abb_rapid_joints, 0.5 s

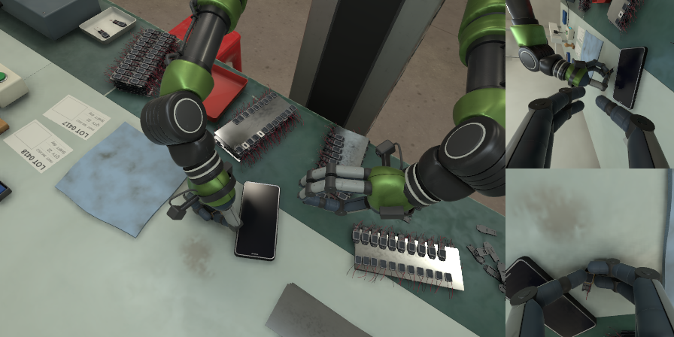R joints -19 -3 79 43 -63 99, 413 -29 0, 1 3 -100, -10 -99 -3, 4, tips 0 -12 129, 12 6 129, -12 12 131. L joints 14 -28 114 25 -82 -82, 345 112 148, 38 -82 -42, -18 38 -91, 15, tips 0 17 146, 12 -15 147, -12 -15 147. Torso joints 723. Camera 637 151 621, -49 -25 -84, -56 82 9
T_ROB_R: MoveAbsJ [-19.4,-2.9,79.4,42.7,-63.0,99.2], vmax, fine, tool0;
T_ROB_R: g_MoveTo 4.4;
T_ROB_R: Set_thumb [0.0,-12.2,129.0];
T_ROB_R: Set_index [11.5,6.2,129.2];
T_ROB_R: Set_middle [-11.5,12.4,130.7];
T_ROB_L: MoveAbsJ [14.0,-27.8,114.2,25.0,-82.1,-81.7], vmax, fine, tool0;
T_ROB_L: g_MoveTo 14.7;
T_ROB_L: Set_thumb [0.0,17.1,145.6];
T_ROB_L: Set_index [11.5,-14.6,146.7];
T_ROB_L: Set_middle [-11.5,-14.8,146.7];
Set_torso [722.6];

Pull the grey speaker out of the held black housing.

T_ROB_R: MoveAbsJ [-19.4,-3.6,82.3,41.9,-64.6,100.9], vmax, fine, tool0;
T_ROB_R: g_MoveTo 0.0;
T_ROB_R: Set_thumb [0.0,-9.9,128.1];
T_ROB_R: Set_index [11.5,5.9,129.0];
T_ROB_R: Set_middle [-11.5,8.5,128.8];
T_ROB_L: g_MoveTo 14.3;
T_ROB_L: Set_thumb [0.0,17.2,145.5];
T_ROB_L: Set_index [11.5,-14.1,146.7];
T_ROB_L: Set_middle [-11.5,-14.7,146.7];
